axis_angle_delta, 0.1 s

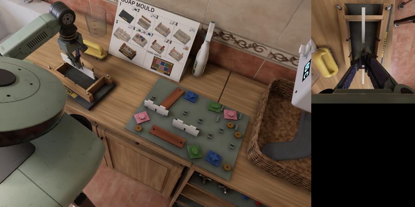R 512 288 138, 0 0 -100, -100 1 0, 5. Base. Camera 71 -371 911, 50 27 -82, 56 -82 7

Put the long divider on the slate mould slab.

position: 0.0 0.4 -1.5; rotation: 0.98 0.10 0.14 0.4; gripper: 0.0
base: 0.0 0.0 0.0
